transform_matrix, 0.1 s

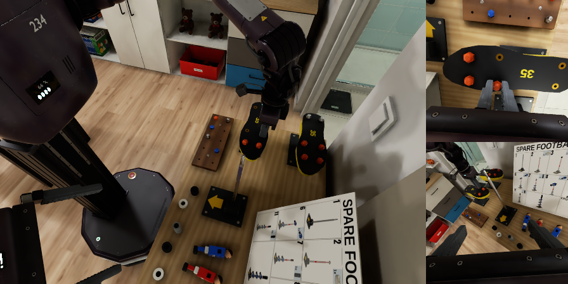R 370 -241 334, 53 64 -56, 56 -76 -33, 110. L 597 164 153, 0 0 -100, 5 100 0, 14. Base. Camera 551 -282 669, -15 57 -81, 97 25 0
right matrix: 0.631 0.564 0.533 0.370 0.142 -0.759 0.636 -0.241 0.763 -0.325 -0.559 0.334; gripper: 0.110
left matrix: -0.999 0.048 -0.004 0.597 0.048 0.999 -0.003 0.164 0.004 -0.003 -1.000 0.153; gripper: 0.014
base: 0.000 0.000 0.000

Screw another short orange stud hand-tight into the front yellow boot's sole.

right matrix: 0.631 0.564 0.532 0.370 0.143 -0.759 0.635 -0.241 0.762 -0.325 -0.560 0.334
left matrix: -0.986 0.170 -0.001 0.598 0.170 0.985 -0.003 0.164 0.001 -0.004 -1.000 0.150; gripper: 0.008
